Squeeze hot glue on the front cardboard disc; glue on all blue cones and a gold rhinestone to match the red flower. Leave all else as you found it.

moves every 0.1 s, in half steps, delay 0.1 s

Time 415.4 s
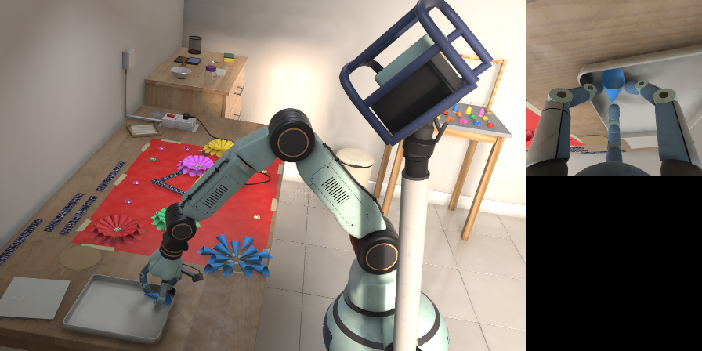C527 R459739522480598506428490431037t500473646i523513647m477513647e531614522

R504500500498506499500
R509502499498512499500
R509500499
hold
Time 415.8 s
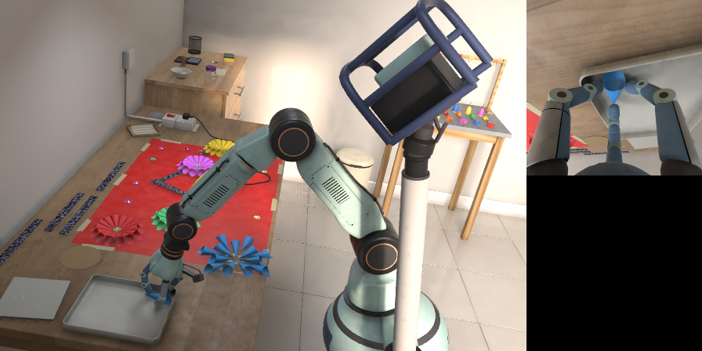C527 R460739522480598507425489435037t500473646i523513647m477513647e531613522

hold
R500502500
hold
hold
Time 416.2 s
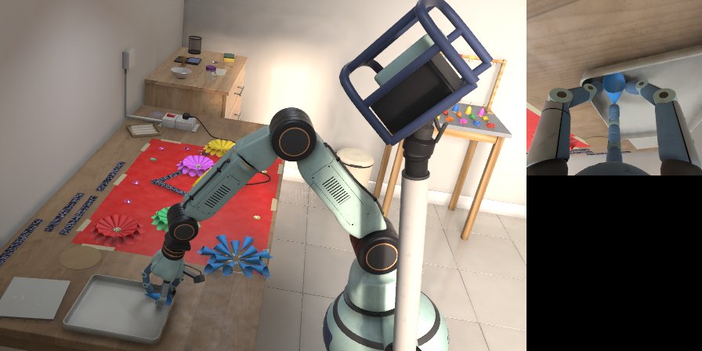C527 R460739522480598507425489435037t500473646i523513647m477513647e531613522

Rt500502500i498499500
Ri496498499
Rt500502500
Rt500502500i496498499
Rt500502500i497498499
Rt500502500i497498499
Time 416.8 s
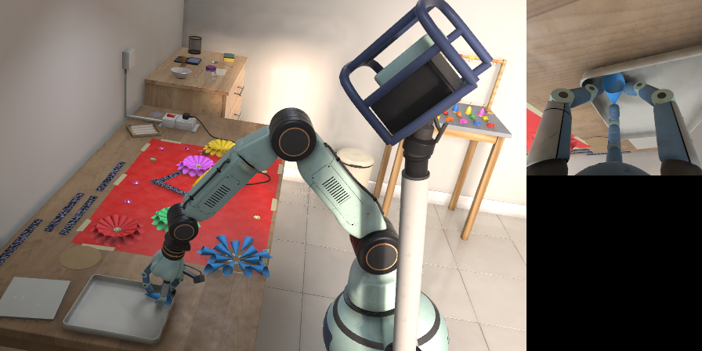C527 R460739522480598507425489435033t500476646i520512646m477513647e531613522

Rt500502500i497497498
Rt500502500
Ri498498499
Rt500503500
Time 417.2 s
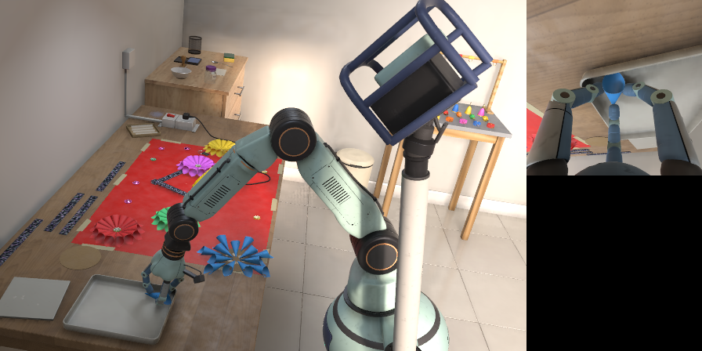C527 R460739522480598507425489435032t500476647i518511645m477513647e531613522

Ri499498500
hold
R500498500
R500490500
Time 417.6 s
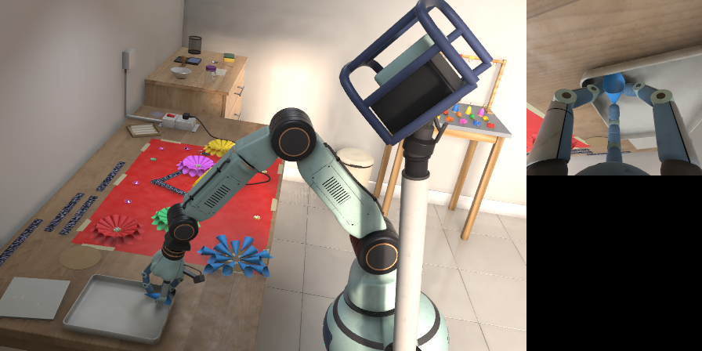C527 R460739522480598507425489435032t500477648i519511646m477513647e531613522

R500480500500502500500
R502464501
R507450505500506500500
R533448520499518497500
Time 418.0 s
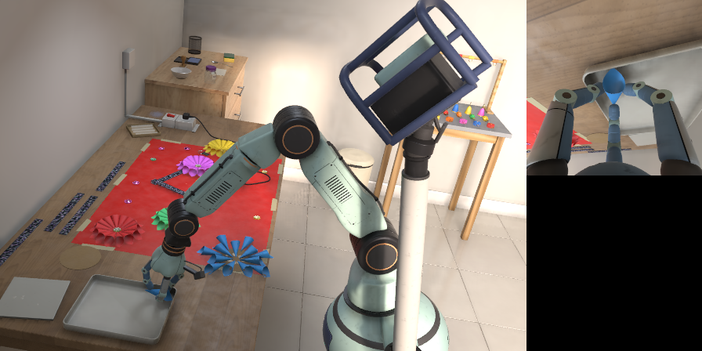C527 R461733522480598507424489436032t500477648i519511646m477513647e536609522

R564456539497532497500
R593472559497552497500
R614488571500568496500
R622498577500576496500
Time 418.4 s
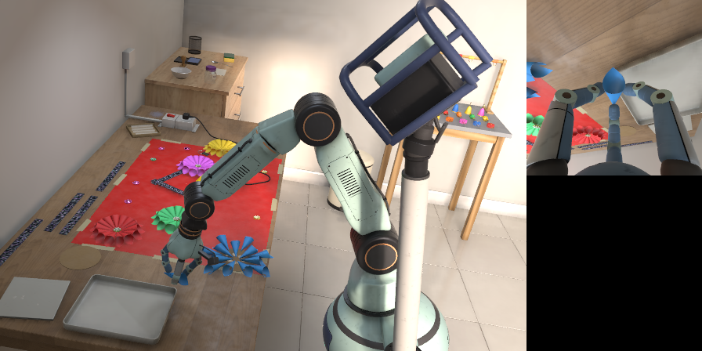C527 R477725532485598511408490463032t500477648i519511646m477513647e549600525

R628502579501582498500
R621508574503576499500
R607518566504564500500
R574538547504550500500
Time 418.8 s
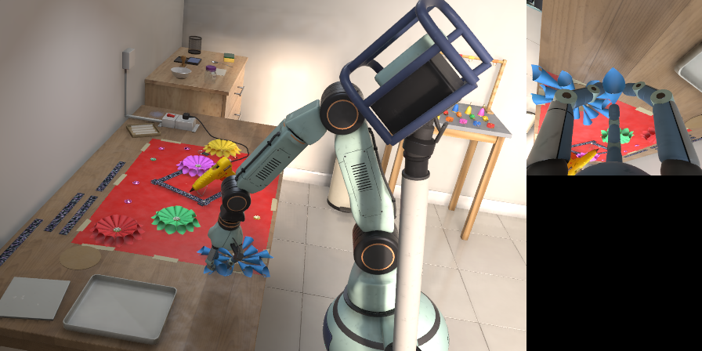C527 R504726548493598517402490519032t500477648i519511646m477513647e560595528

R542556525504536500500
R517548511503520499500
R503526503
hold
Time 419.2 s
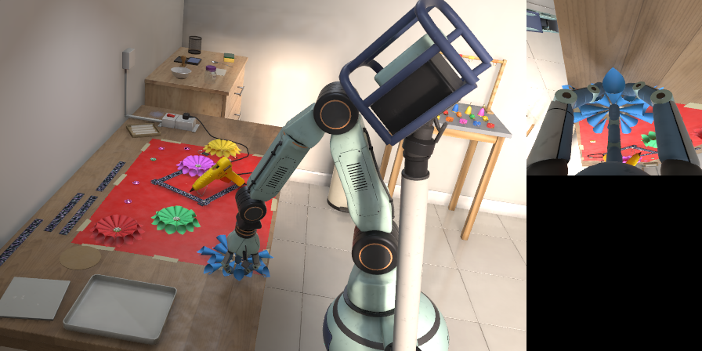C527 R512736553498598520409489540032t500477648i519511646m477513647e554598530

hold
hold
R498508499
R498516499
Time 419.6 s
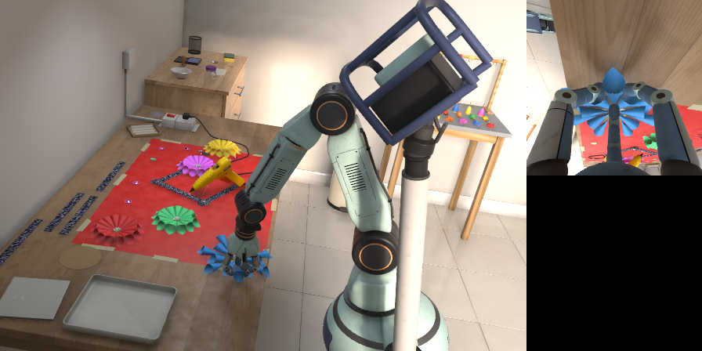C527 R512736553498598521409489540032t500477648i519511646m477513647e553598530

R500518500
R500514500
R500508500
hold
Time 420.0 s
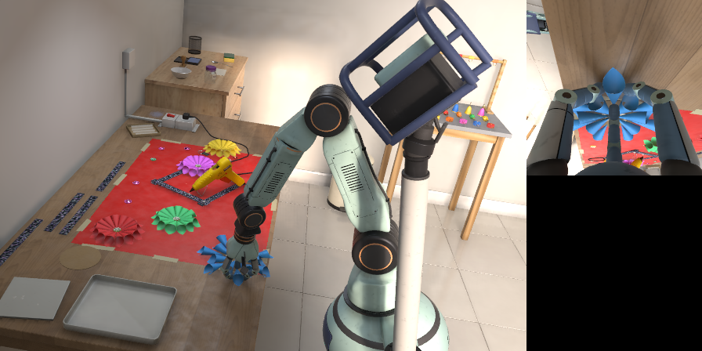C527 R512740553498598521409490540032t500477648i519511646m477513647e550600531

hold
hold
hold
hold
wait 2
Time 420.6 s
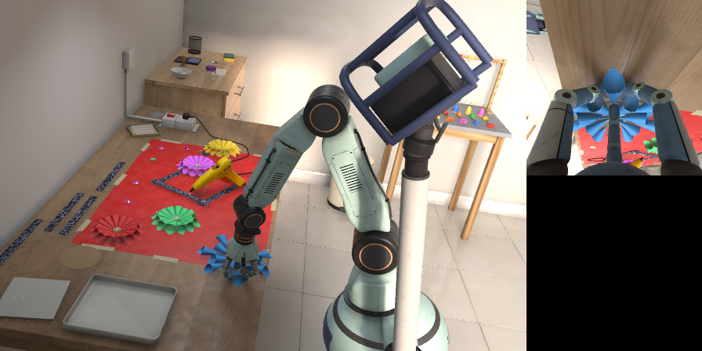C527 R512740553498598521409489540032t500477648i519511646m477513647e550600531

hold
hold
hold
hold
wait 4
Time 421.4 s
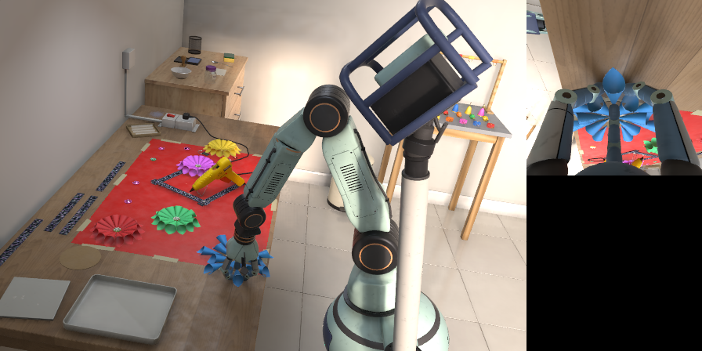C527 R512740553498598521409489540032t500477648i519511646m477513647e550600531

hold
hold
hold
hold
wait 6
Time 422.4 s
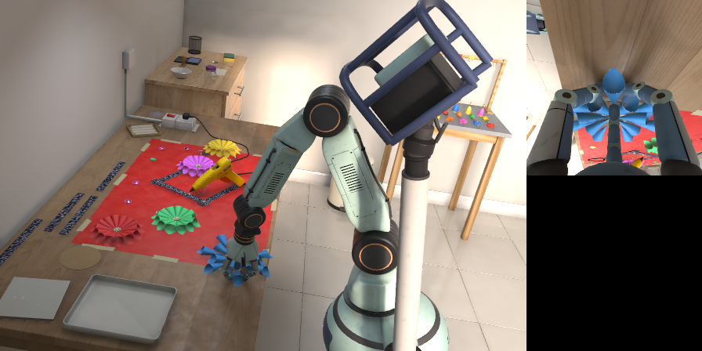C527 R512740553498598521409489540032t500477648i519511646m477513647e550600531

hold
hold
hold
hold
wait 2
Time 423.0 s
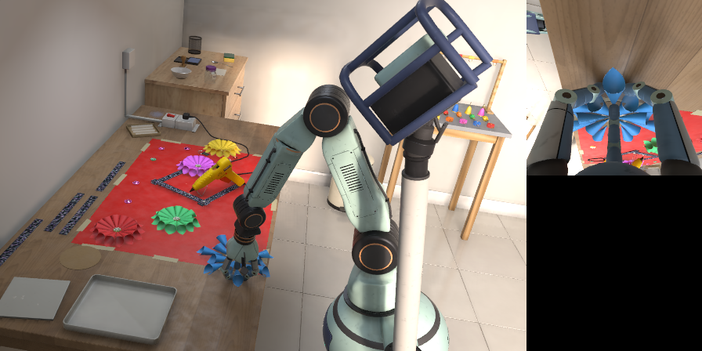C527 R512740553498598521409489540032t500477648i519511646m477513647e550600531

hold
hold
hold
hold
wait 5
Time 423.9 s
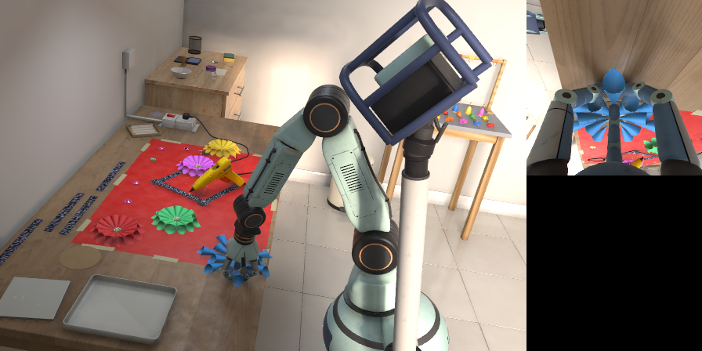C527 R512740553498598521409489540032t500477648i519511646m477513647e550600531

hold
hold
hold
hold
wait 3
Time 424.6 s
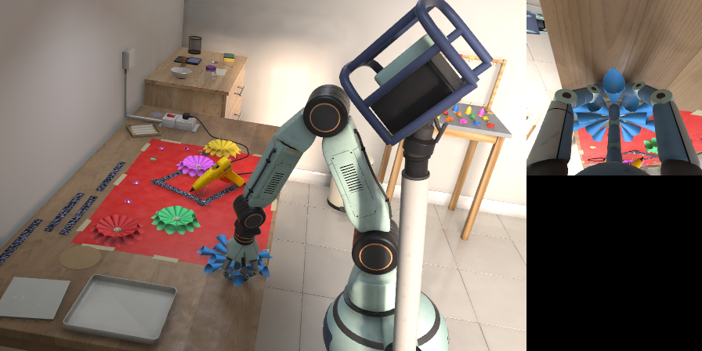C527 R512740553498598521409489540032t500477648i519511646m477513647e550600531

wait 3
Rt500501500i499499500
Rt500499500i501500500m499500500
R500498500t500497500i503501500m497502500
R500488500t500496500i503502500m498501500
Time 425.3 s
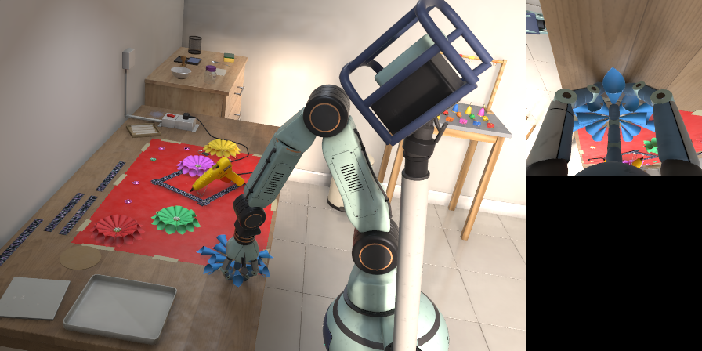C527 R512740553498598521409489540033t500476648i519512646m477513647e550600531

R500476500m501500500
R500462500t500497499i502501500
R502456501t500499499
R500470500
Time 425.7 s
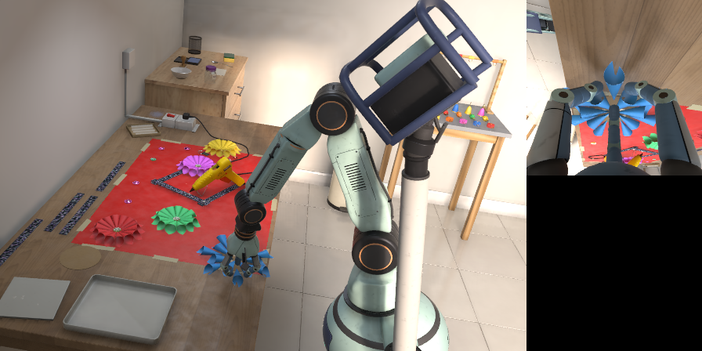C527 R512733553498598521409489540038t500472647i522513646m476514647e557596529

R500490500i501500500
Rt500501500
hold
Rt500495500i504502500m498501500
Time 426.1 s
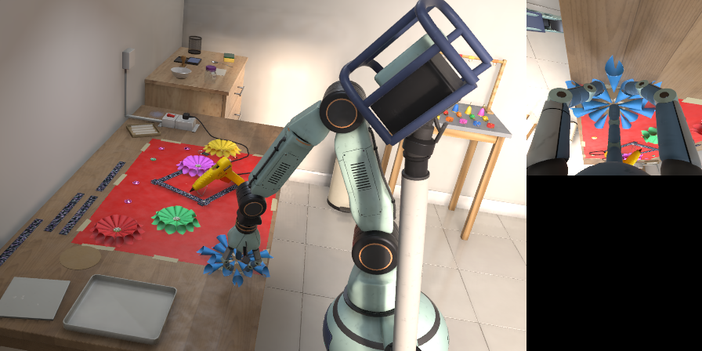C527 R512731553498598521409489540038t500473647i523513646m477513646e558595529

Rt500492501i506503501
Rt500492501
Rt500491501i506503501
Rt500492501i506504501
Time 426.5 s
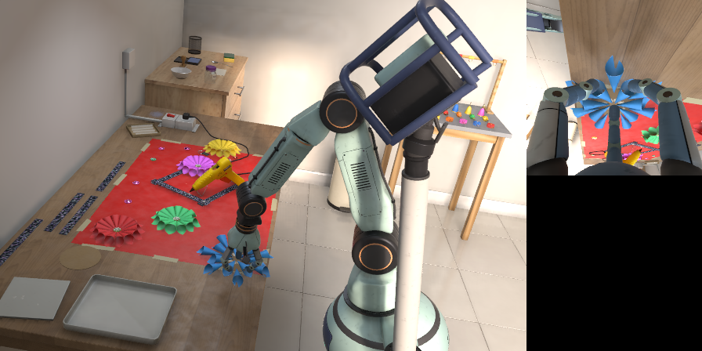C527 R512731553498598521409489540049t500464648i529516647m475514647e558595529

Rt500493500i506504501
Rt500493500i506504501
Rt500494500i506504501
Rt500493500i506503501
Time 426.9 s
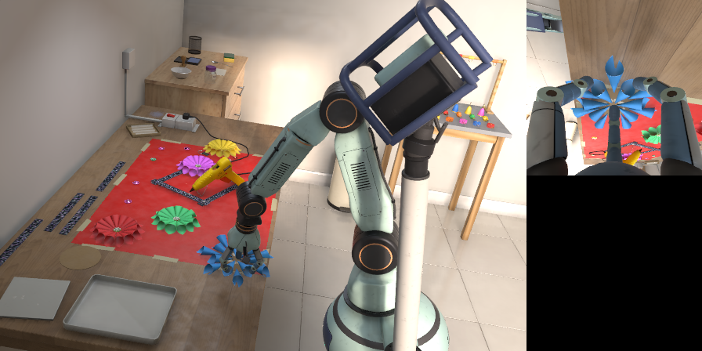C527 R512731553498598521409489540060t500455648i536521648m475514647e558595529

Rt500494499i506503500
Rt500494499i506503500
Rt500494499i506504500
Rt500494499i506504500
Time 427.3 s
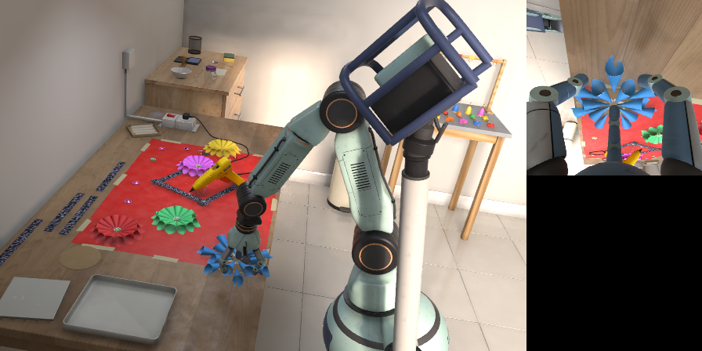C527 R512731553498598521409489540070t500448647i542524649m475514647e558595529

R500496500i506504500
R502478501i506503500
R497458503501500503500i506503500
R455448510496516522500i506503499
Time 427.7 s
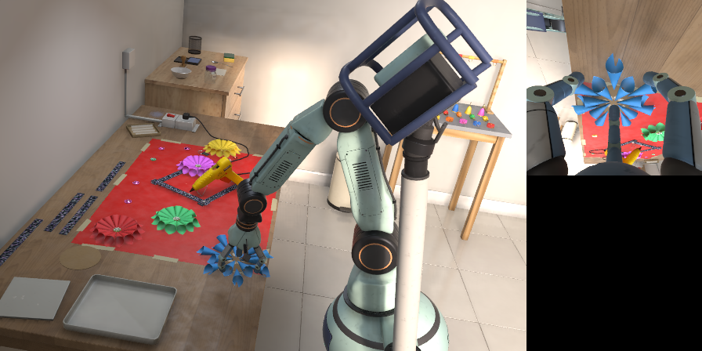C527 R512726554497598521409489540078t500444646i549528649m475514647e563593528

R408448521488532540500i506504499
R386444543492532548500i506504499
R384440564501524552500i506504499
R392446577508514550500i506503499
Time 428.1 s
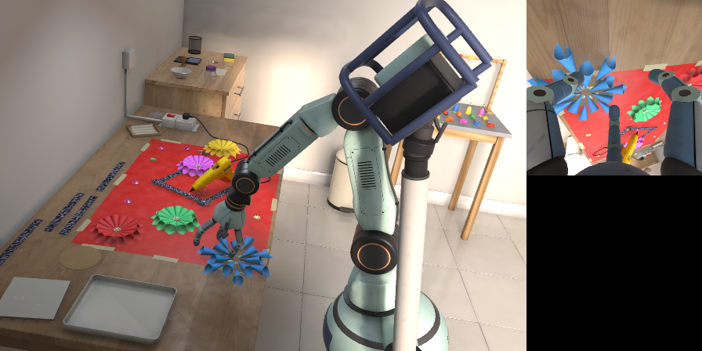C527 R489714562469593520428463559084t500444646i556533648m475514647e565593529

R394458589511510548500i506503498
R401488598512508541500i506503498
R408516607512508539500i505503499
R423528613513508537500
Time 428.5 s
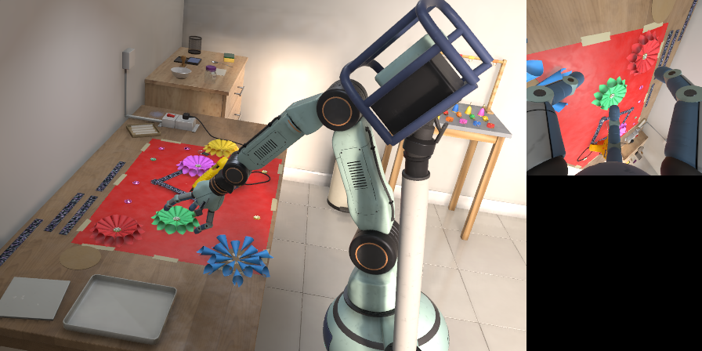C527 R466710583444577530448439559089t500444646i562536646m475514647e554598536

R433524620516508536500
R440506625521508539500i502501500
R446488625526508536500i502501500
R459478630534508533500i502501500
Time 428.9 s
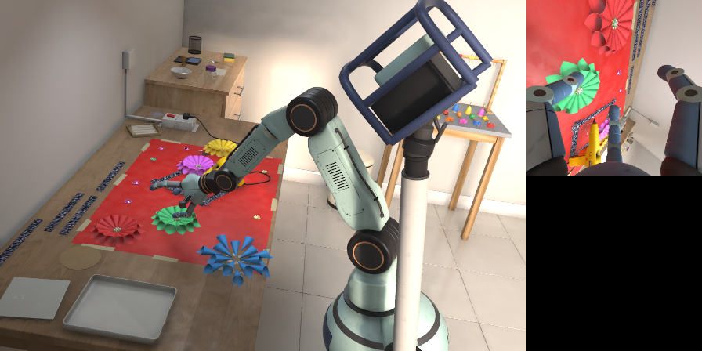C527 R452711610428554543470420551091t500444646i565538646m475514647e541609549

R476478635538510530500i502501500
R506488631536516523500i502501500
R533502627534520518500i502501499
R562520615526520515500i502501499
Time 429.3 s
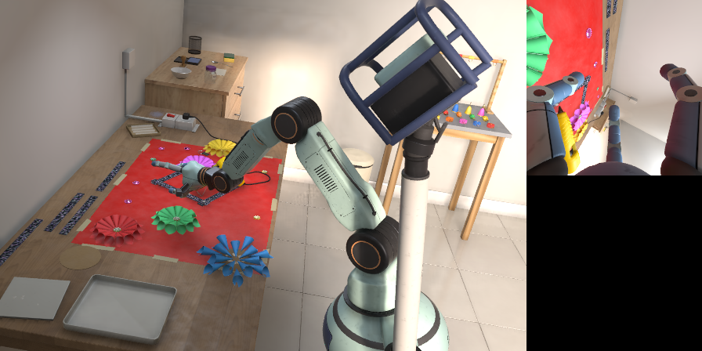C527 R452707640427528562490405530093t500444646i568539646m475514647e536621562

R584536602517520511500i502501499
R598542589507522509500
R608546580498522510500
R613544569494522510500
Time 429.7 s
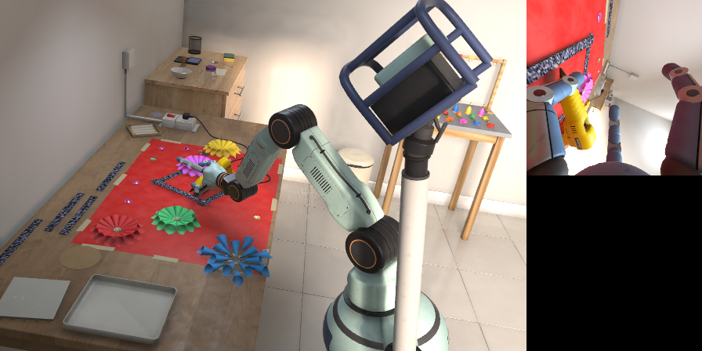C527 R474715661436518574502403525094t500444646i569540645m475514647e538629575

R617544562494522510500
R619542554492524510500
R608538543492522510500
R583528529493516506500
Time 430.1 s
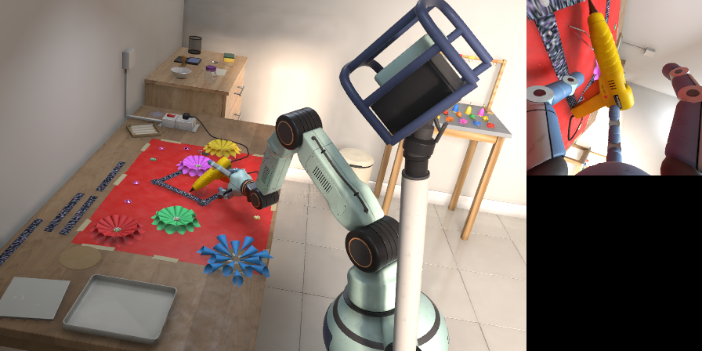C527 R499724673447518583514405529094t500444646i569540645m475514647e543634584

R555518518496510505500
R527508509
R506502502500502500500
hold
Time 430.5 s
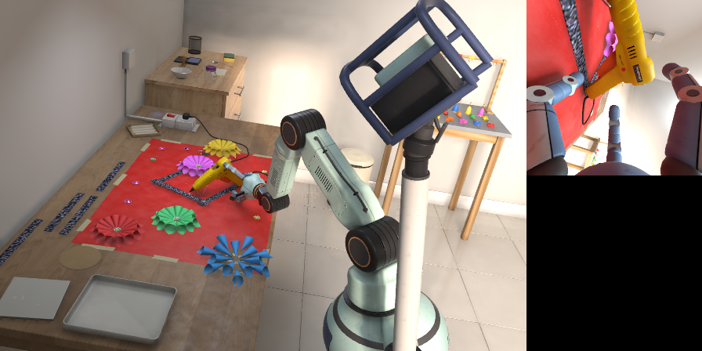C527 R507726675451519585517406530094t500444646i569540645m475514647e546635587

hold
R500500500i499500501
Ri503502499
hold
Ri504502498
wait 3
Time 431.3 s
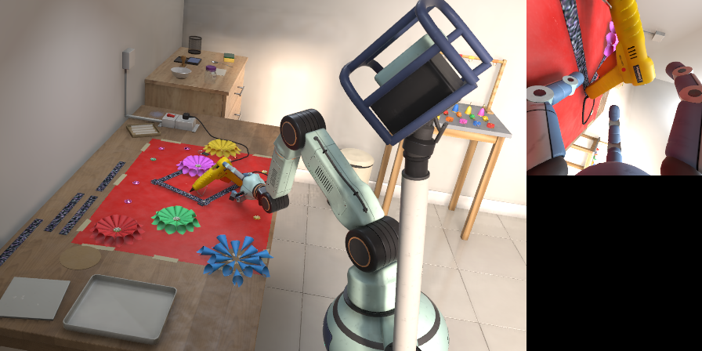C527 R507726675451519585517406530098t500444646i575544643m475514647e545635587

hold
hold
Ri503502499
hold
hold
Ri503502499
hold
Ri503502499
Ri503501498
Ri503502498
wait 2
R458486486503492497500
R412472467506484491500i501500500
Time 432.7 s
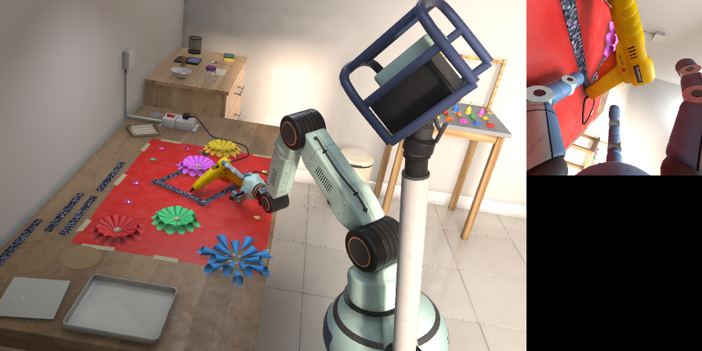C527 R506726675450519585516406530103t500444646i581547640m475514647e545634586

R377460447508478490500
R360454431507474488500i501500500
R363448422501474487500i501501499
R380450418488480493500i502501499
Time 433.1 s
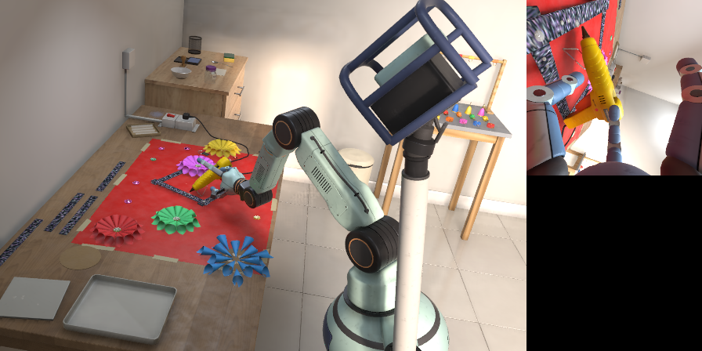C527 R478717662438519576503404527104t500444646i582547640m475514647e538628574

R424466425451500509500
R475488434417520519500
R508498426409530511500
R525502415418528495500
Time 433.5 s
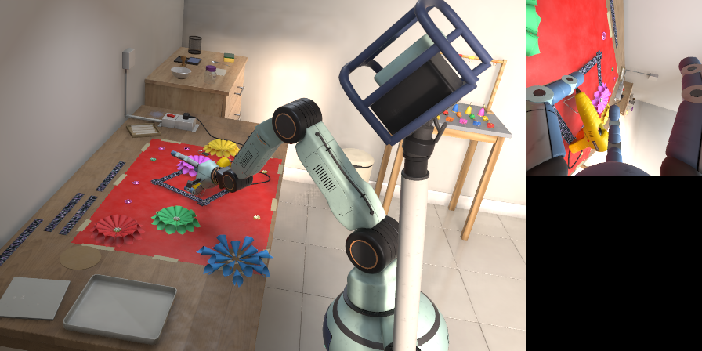C527 R464712645439545565513424564105t500444646i584549639m475514647e541615560

R534494408438516477500
R541486407456504465500
R550496402461498458500
R566530393455496450500
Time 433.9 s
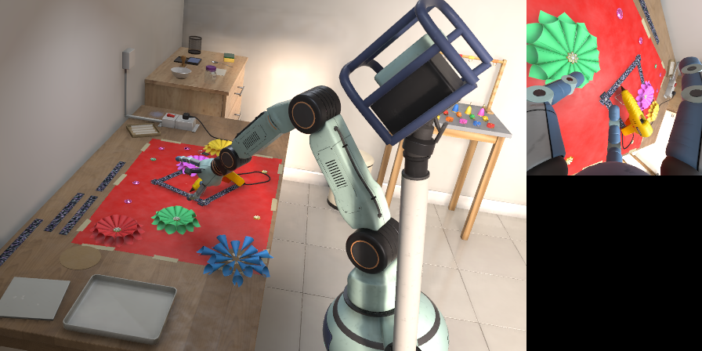C527 R473711625456578545511455589105t500444646i584549639m475514647e549605549

R581556388453496445500
R595558387452496442500
R599550391453496440500
R602540396455498441500
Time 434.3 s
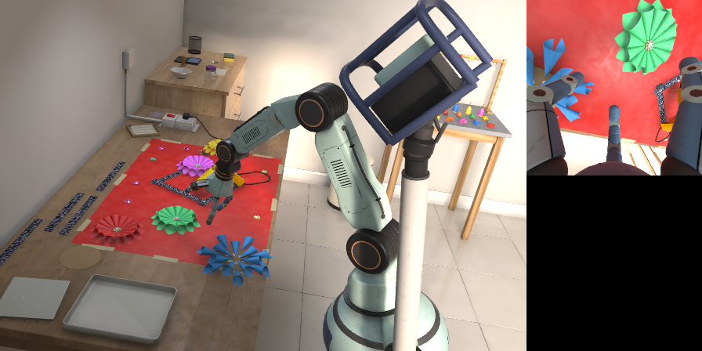C527 R492722599491599514497486599105t500444646i584549639m475514647e548604547

R592530410461498448500
R568518437470498462500
R540512464482498476500
R519508484490498487500
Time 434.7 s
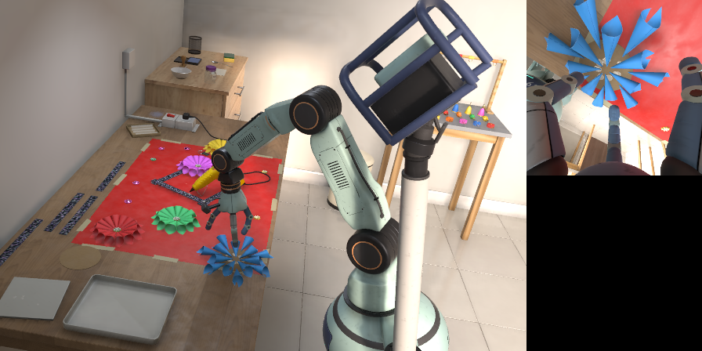C527 R510727581524597489496512599105t500444646i584548639m475514647e545607548

hold
hold
hold
R500500500
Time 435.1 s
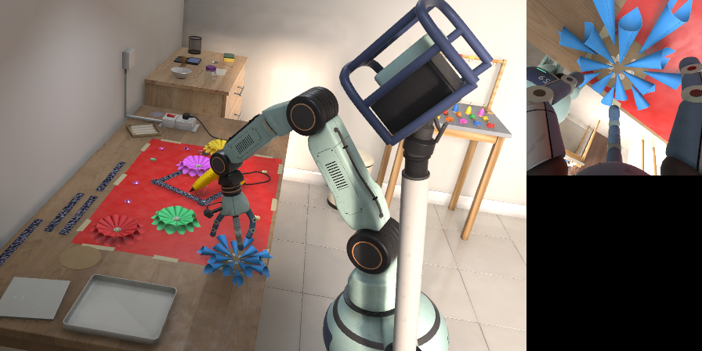C527 R511727580527595487495515599105t500444646i584548639m475514647e544607549

R503504499
R506514496499502497500
R509522493
R509524495
R506518496
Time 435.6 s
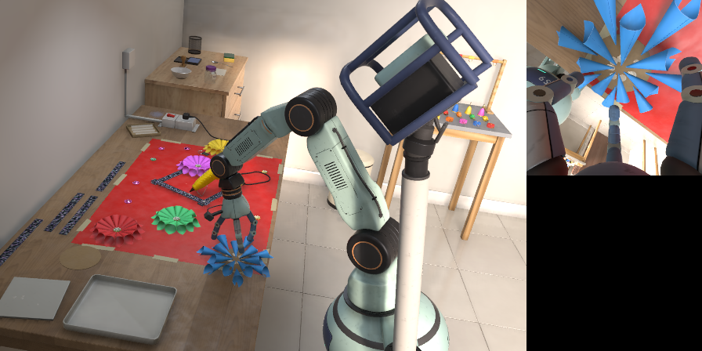C527 R513730579528595486497516599105t500444646i584548639m475514647e543609550

R506514496
R507508494
R509504493
R512500492
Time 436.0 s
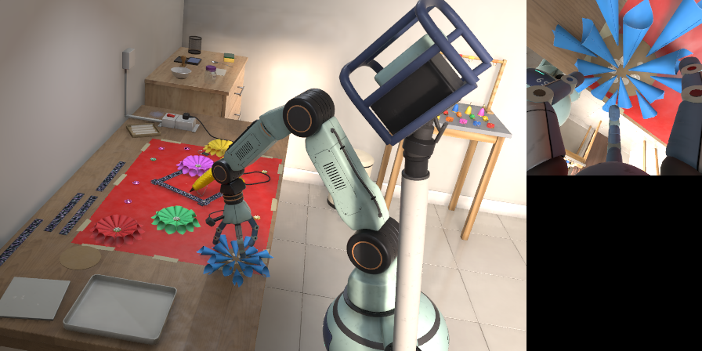C527 R514733578528595486497516599105t500444646i584548639m475514647e543609550

R510500491
R509500493
hold
R500496500
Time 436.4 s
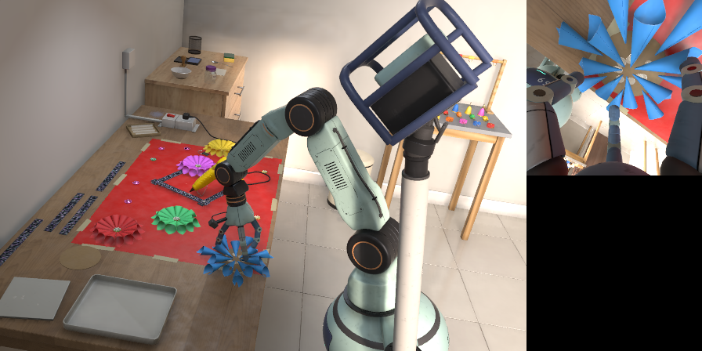C527 R517733576528595486497516599105t500444646i584548639m475514647e544608549

R494486504
R491474507
R491464507
R491464507
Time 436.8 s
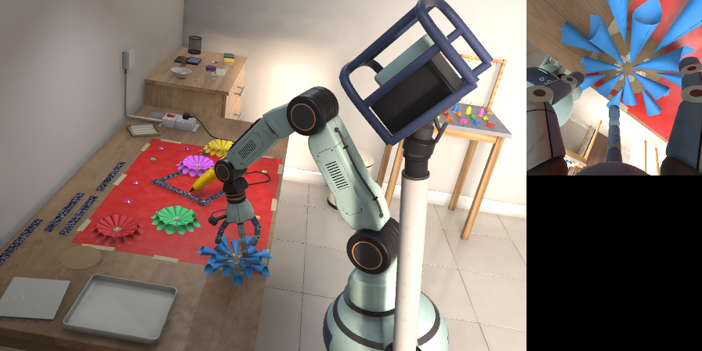C527 R515729577528595486497516599105t500444646i584548639m475514647e545606548

R494480504
hold
hold
R467500530513500516500
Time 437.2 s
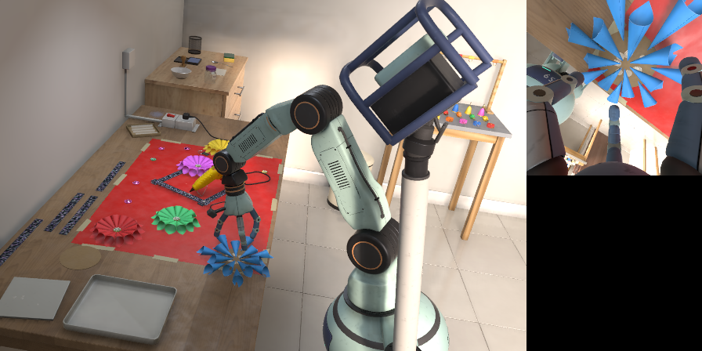C527 R514725578528595486497516599105t500444646i584548639m475514647e546605547

R431496561527500534500
R412488581533500546500
R404480591538500550500
R400468596539500552500
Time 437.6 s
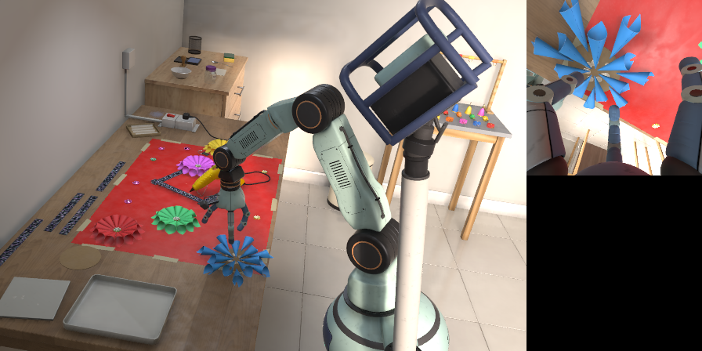C527 R498724592502600505495495600105t500444646i584548639m475514647e548604547

R405458593540498550500
R408448595542498551500
R413448594542500551500
R419476601542502551500
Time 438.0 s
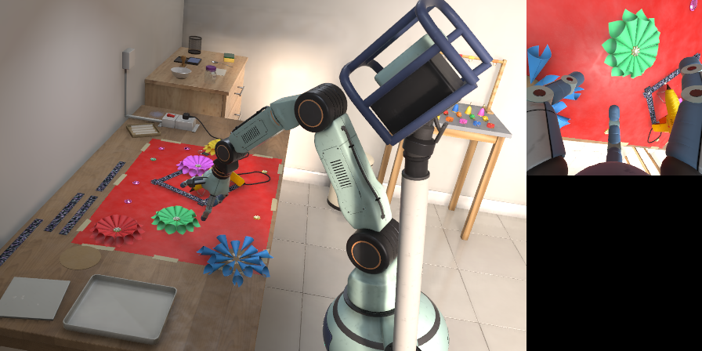C527 R477714614467588534502465594105t500444646i584548639m475514647e548604548

R428508605544500547500
R440510601554490539500
R452496588565480526500
R465484566576468504500
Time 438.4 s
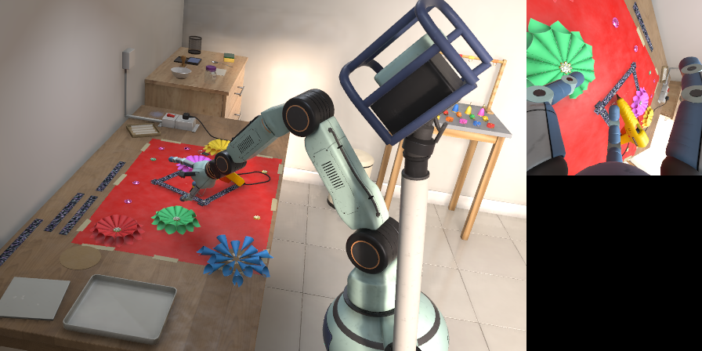C527 R461713636442557557513437576105t500444646i584549639m475514647e540615559

R479482548582466488500
R505498552576478487500
R538520562560492496500
R577536572533506503500
